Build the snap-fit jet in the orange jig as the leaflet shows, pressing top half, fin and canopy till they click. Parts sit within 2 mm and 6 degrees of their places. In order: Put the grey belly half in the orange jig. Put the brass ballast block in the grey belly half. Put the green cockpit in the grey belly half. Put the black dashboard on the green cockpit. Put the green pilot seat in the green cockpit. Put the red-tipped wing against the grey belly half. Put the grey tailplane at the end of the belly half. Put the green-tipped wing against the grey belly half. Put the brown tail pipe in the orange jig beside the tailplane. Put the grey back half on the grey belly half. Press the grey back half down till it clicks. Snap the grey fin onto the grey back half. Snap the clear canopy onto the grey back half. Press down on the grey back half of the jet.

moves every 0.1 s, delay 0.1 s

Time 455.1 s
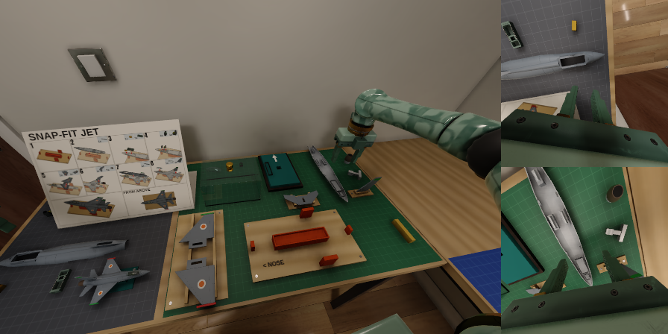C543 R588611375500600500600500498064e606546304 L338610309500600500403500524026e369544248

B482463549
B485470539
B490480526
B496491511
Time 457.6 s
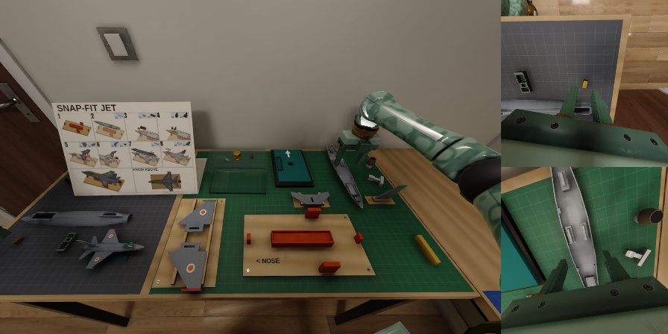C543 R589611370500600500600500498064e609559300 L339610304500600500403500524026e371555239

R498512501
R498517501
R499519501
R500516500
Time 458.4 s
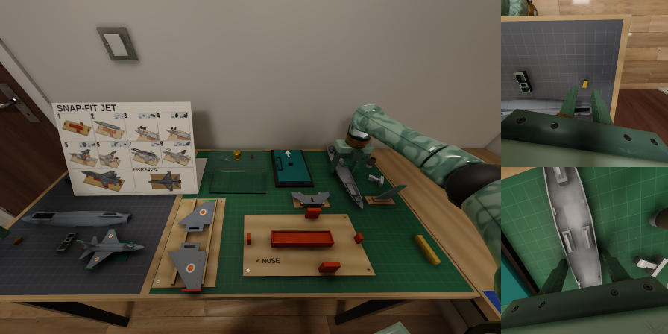C543 R589621371501600499600499498064e606563301 L339610304500600500403500524026e371555239

hold
R500499499500500500481
hold
hold
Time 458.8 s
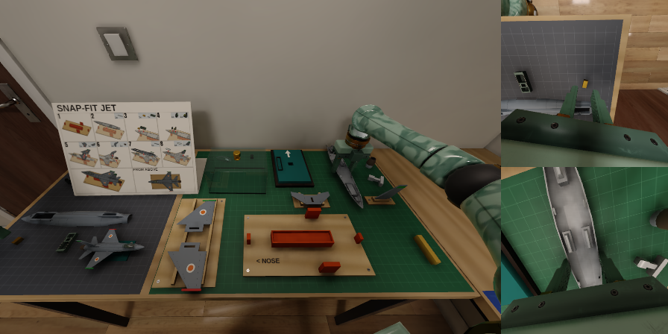C543 R588621371501600499600499498051e606563301 L339610304500600500403500524026e371555239

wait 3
R500495500
R500489500
R500479500
R499471498500501500500 L500499499
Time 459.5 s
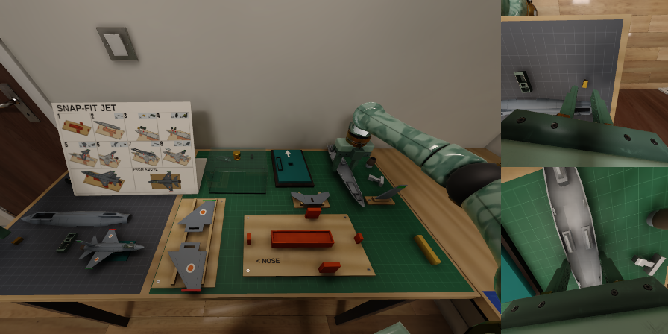C543 R588618371501600499600499498051e606562301 L339610304500600500403500524026e371555239

R496468493500502500500
R489469487500505500500
R480476477500513500500
R471482467499521500500
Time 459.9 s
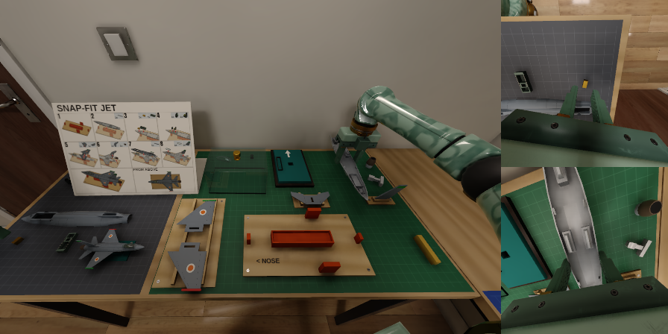C543 R585605368501600500600499492051e609557300 L339610304500600500403500524026e370555239

R467488459499526500500
R465491458499528501500
R464494457499529501500
R464496457499530501500
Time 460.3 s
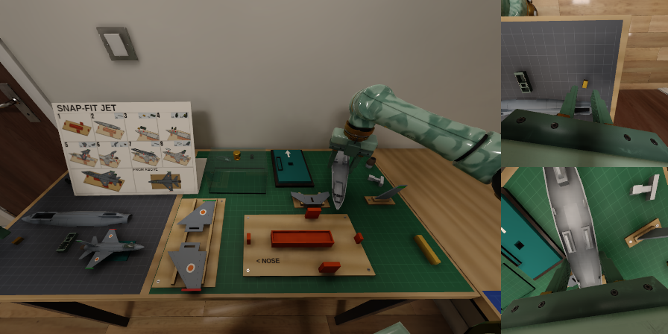C543 R572601352501600500590499457051e615553295 L339610304500600500403500524026e370555239

R463497457499529501500
R463498457499529500500
R464500458499529500500
R464500457499529501500
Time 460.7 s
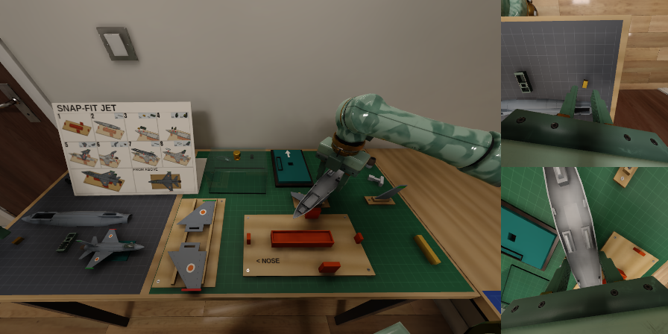C543 R555600333501600500561500420051e616551295 L339610304500600500403500524026e371555239

R463501457499529501500
R463503457499529501500
R464506458499529500500
R466508460499527500500
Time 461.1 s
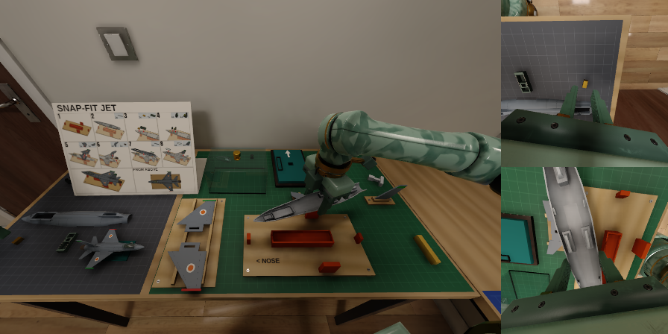C543 R542601317500600500528500404051e613551299 L339610304500600500403500524026e371555239

R471511466499521500500
R478514474499514501500
R487514484
R494511492500502501500
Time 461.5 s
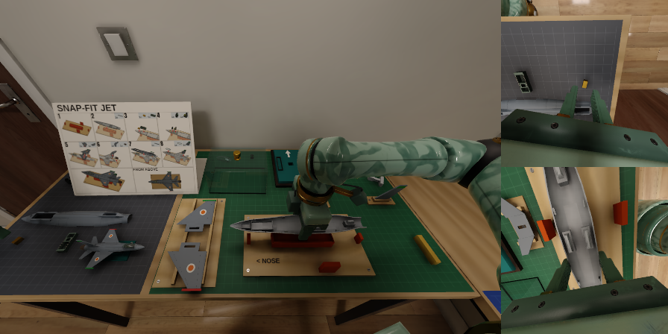C543 R531606305500600500501500400051e604552306 L339610304500600500403500524026e371555239

R498505497500501500500
R500502499
hold
hold
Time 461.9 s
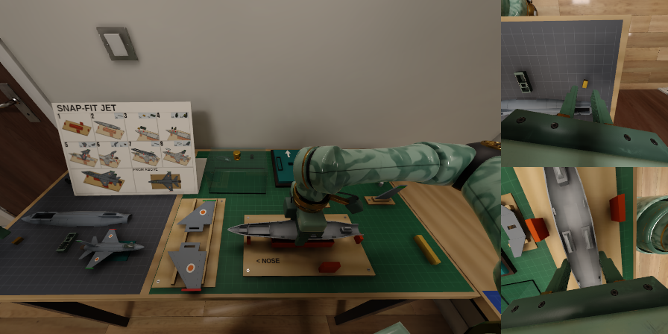C543 R530608304500600499500499400051e602555306 L339610304500600500403500524026e371555239

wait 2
R501500499
R502501499
R503502499501500500500
R502503499
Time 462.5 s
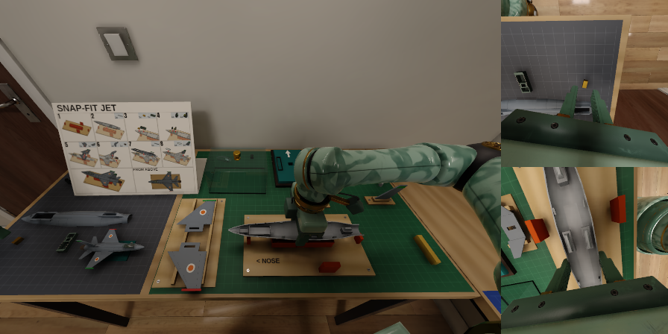C543 R530609304500600500500500400051e603555306 L339610304500600500403500524026e371555239

R501504499
R501504500
R501504500
R500504499
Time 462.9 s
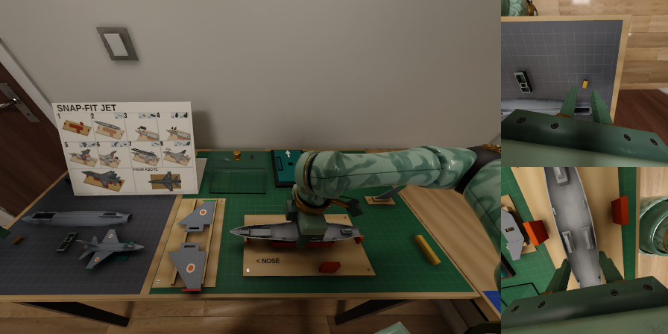C543 R531611304500600500500500400051e603556305 L339610304500600500403500524026e371555239

R500505499
R500504500
R500504500
R500503500
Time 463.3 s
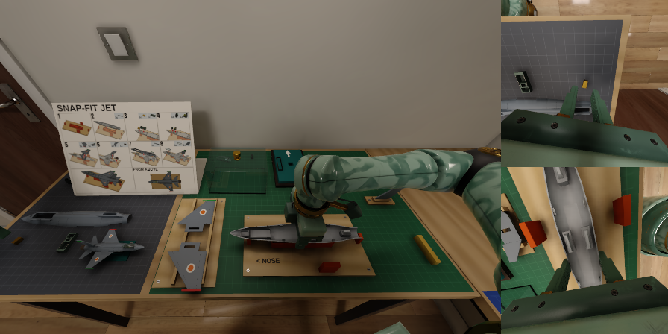C543 R531613304500600500500500400051e603557305 L339610304500600500403500524026e371555239

R501502500
R501501500
hold
hold
R500499500
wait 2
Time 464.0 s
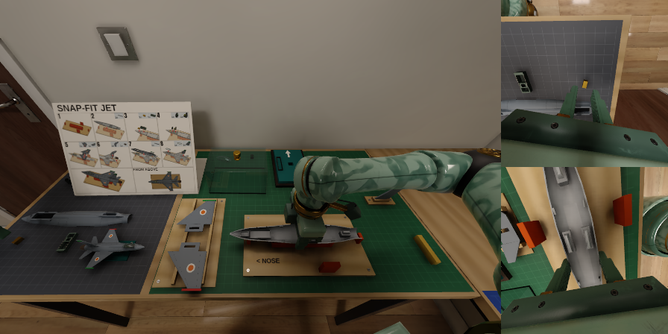C543 R531613304500600500500500400051e603558305 L339610304500600500403500524026e371555239

hold
R501500500500500500512
hold
hold
hold
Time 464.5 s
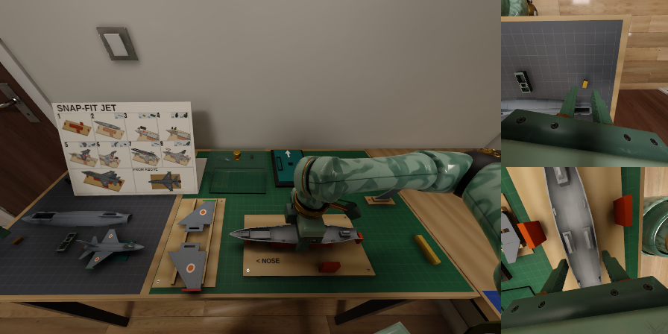C543 R531613304500600500500500400063e603558305 L339610304500600500403500524026e371555239

R500498499 L500501500
R500495499 L500505501
R500489500 L500510502500499500500
R500480500 L499517502
R501471502500502500467 L499521501
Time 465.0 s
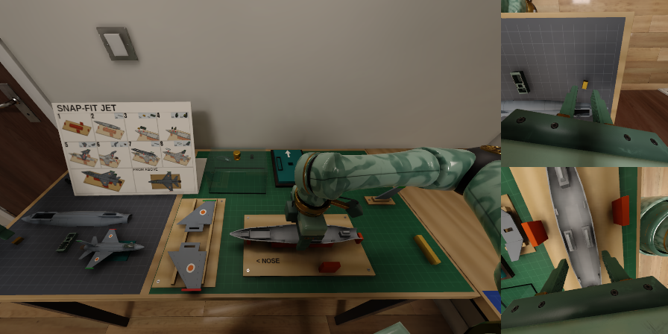C543 R531610304500600500500500400063e603556305 L339613305500600500403500523026e371556240

R503463508500509500500 L500520500
R507460516500515500500 L500515500
R512462526500520500500 L500510500
R515468534499522500500 L500505499499500501482
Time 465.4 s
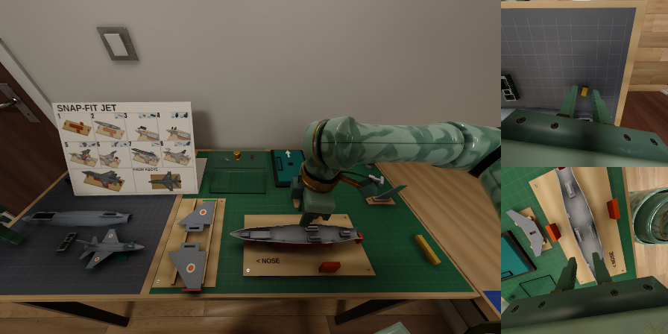C543 R534593311500600501481501402030e606544305 L339621305500600500403500523026e373560242

R517474539499523500500
R518479543500523500500 L500499500500500500500
R518483543500522499500
R517487539500519499500
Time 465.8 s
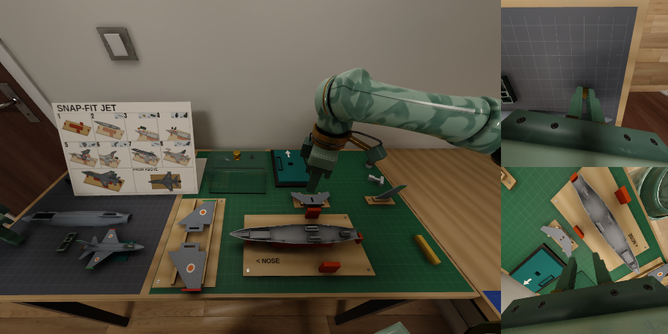C543 R541584328500600499450499413030e608538303 L339622305500600499403500523009e373560242

R514490532500515500500
R511493525501511500500
R508495518501506500500
R506497512
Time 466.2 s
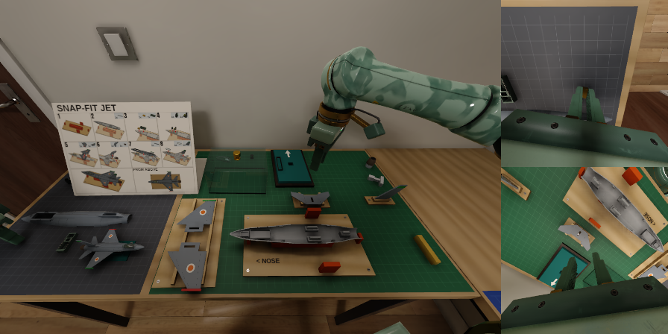C543 R546581338500600499437499422030e608537303 L339621305500600499403500523009e373560242

R503499506
hold
hold
hold
hold
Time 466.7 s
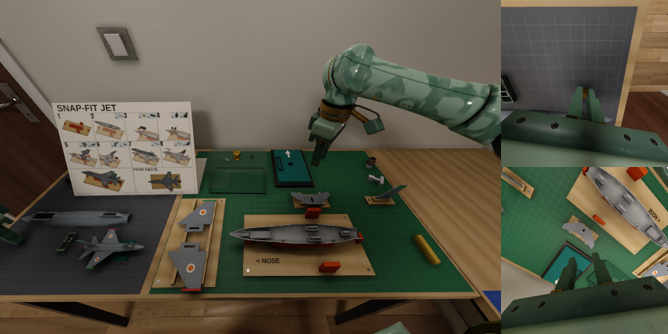C543 R547581341500600499437499423030e608537303 L339621305500600499403500523009e373560242

L501500499
hold
hold
L500494499
L500488499
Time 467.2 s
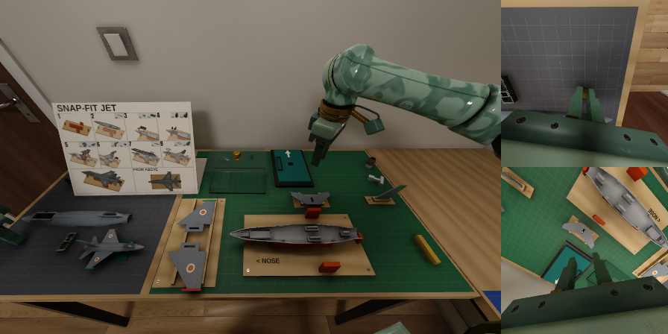C543 R547581341500600500437500423030e608537303 L339622305500600499403500523009e373560242

L500477499
L502469499
L512466499500501500500
L524469500500502500500
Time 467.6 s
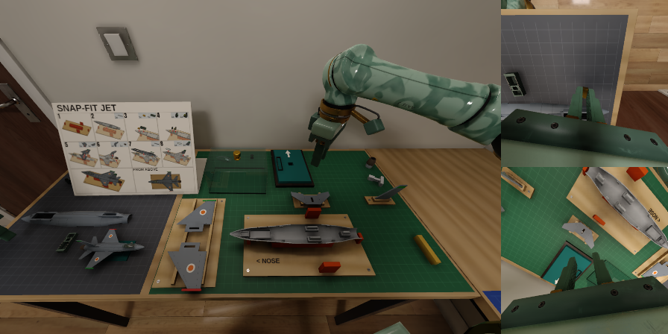C543 R547581341500600500437500423030e608537303 L339613305500600499403500523009e371557240

L539475500500506500500
L550482499500510500500
L556487498499513499500
L558490498499515499500
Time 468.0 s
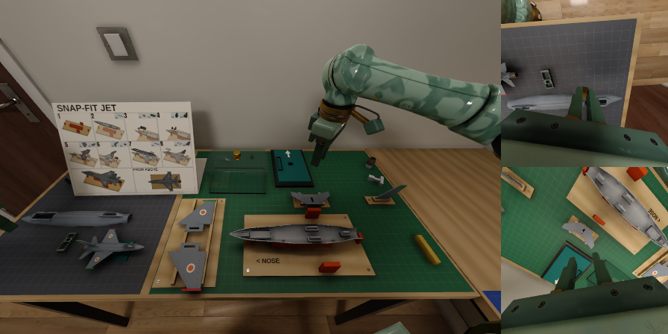C543 R547581341500600499437500423030e608537303 L354603305499600500405499531009e369554234

L559492499500516499500
L559494499500516499500
L560495500500515499500
L561495500500516499500
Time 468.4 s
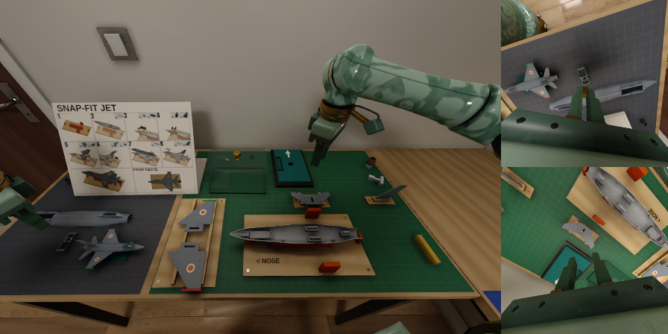C543 R547581341500600499437500423030e608537303 L377599304499600500414499551009e368553233

L559496499499516499500
L560497499499516499500
L560497499500515499500
L559497500500515499500
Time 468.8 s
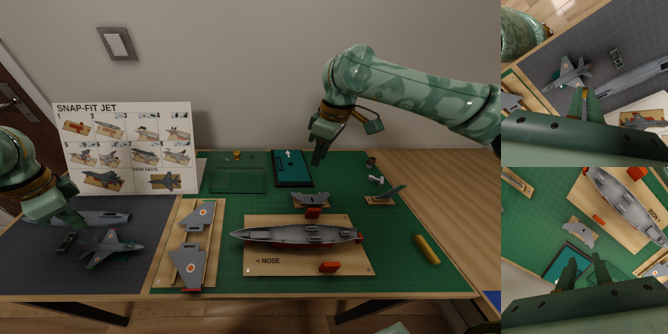C543 R547581341500600500437500423030e608537304 L402598304499600500427500569009e371553240

L559498499500516499500
L558498499500516500500
L558498499500515500500
L558498499500515499500
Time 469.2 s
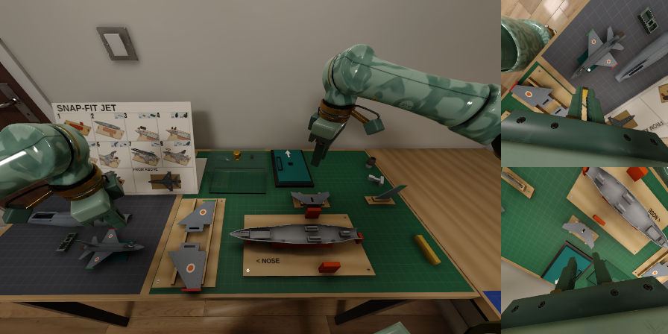C543 R547581341500600500437500423030e608537303 L426597304499600500444499583009e377553252

R500499499500501500500 L558499499500515499500
L558500499500515499500e534504535
L558501499500515499500e538505533
L558501499500516499500e541505531
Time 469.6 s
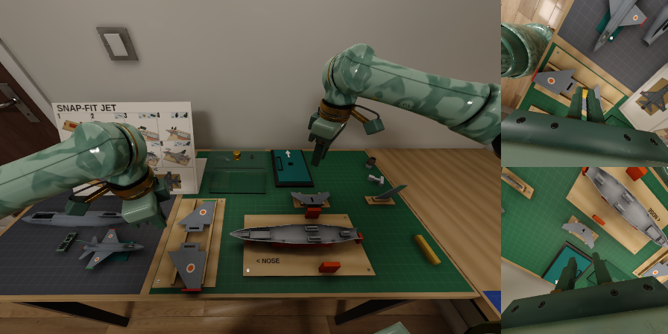C543 R547580340500600500436500423030e608537303 L453597304499600500466500594009e394554270

L559501499500516499500e544504529
L558504499500515500500e547506526
L556506500501514500500e548508522
L555508500501512499500e548510517
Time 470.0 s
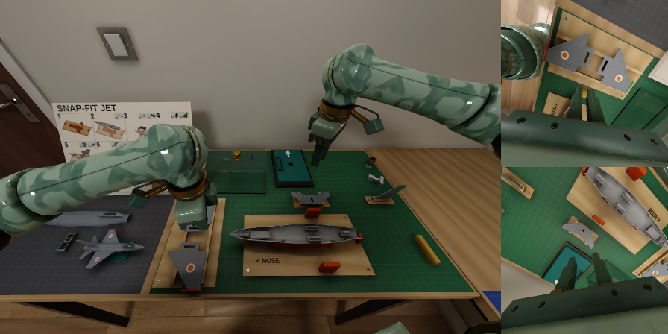C543 R546581340500600499436500423030e608537303 L477598304499600500488500599009e413556282

L548512499500509499500e542513512
L537514500500505499500e533514506
L522515500
L509512500
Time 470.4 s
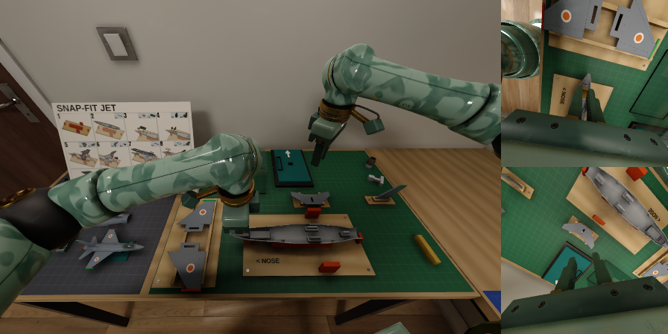C543 R547580340500600499436500423030e607537303 L494602304499600500499500600009e426559285

hold
L499503500
hold
L500500500
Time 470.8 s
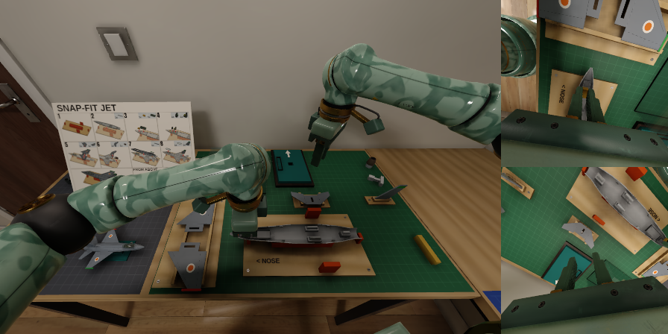C543 R547580340500600500436500423030e608537303 L497606304500600500499500600009e428562284

hold
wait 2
L498500500500501500500
L497501501500501501500
L497502501
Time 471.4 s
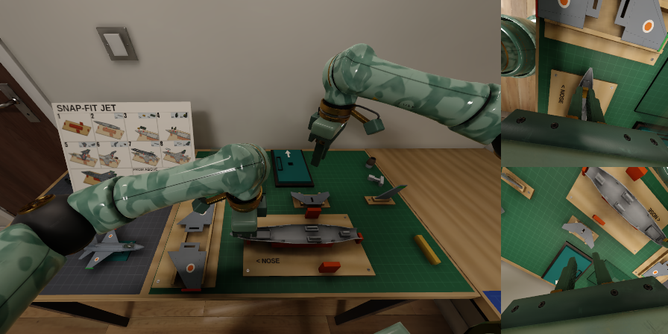C543 R547580340500600499436500423030e608537303 L496606304500600500500500600009e428562284

L498503501500500501500
L499504500
L500505500
L500505500
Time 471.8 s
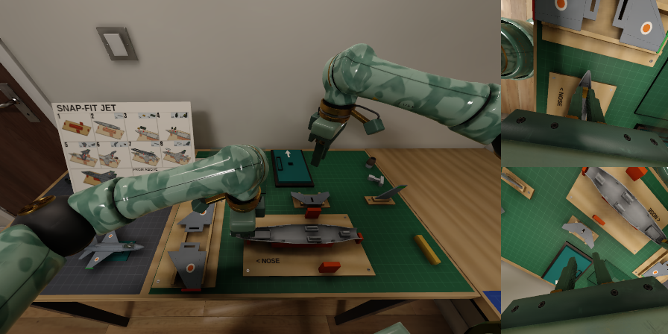C543 R547580340500600499436500423030e608537303 L496607304499600500500500600009e428563284

L500504500
L500504499
L500503499
L500499499
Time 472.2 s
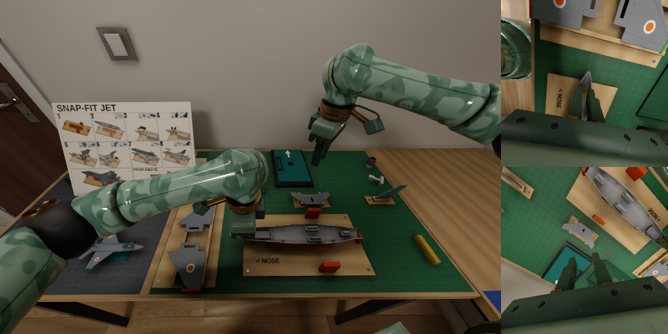C543 R547580340500600500436500423030e608537303 L496609304499600500500500600009e428564284

hold
hold
hold
L500500500
hold
